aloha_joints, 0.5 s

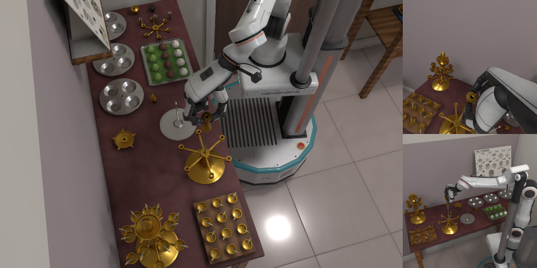R joints -64 -7 105 -43 55 56, 362 492 340, -2 30 -95, 98 20 4, 3, tips 25 48 154, 27 80 156, 9 64 90, -14 60 80, -31 60 72. Torso joints 453. Base. Camera 413 1077 1358, -3 -47 -88, -100 7 0
[-1.112, -0.117, 1.832, -0.755, 0.968, 0.977, 0.02, 0.025, 0.048, 0.154, 0.027, 0.080, 0.156, 0.009, 0.064, 0.090, -0.014, 0.060, 0.080, -0.031, 0.060, 0.072, 0.453, 0.000, 0.000, 0.000]

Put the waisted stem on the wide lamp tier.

[-1.108, -0.114, 1.851, -0.754, 0.943, 0.993, 0.00, 0.028, 0.057, 0.150, 0.028, 0.072, 0.152, 0.009, 0.064, 0.089, -0.014, 0.061, 0.079, -0.030, 0.059, 0.073, 0.453, 0.000, 0.000, 0.000]
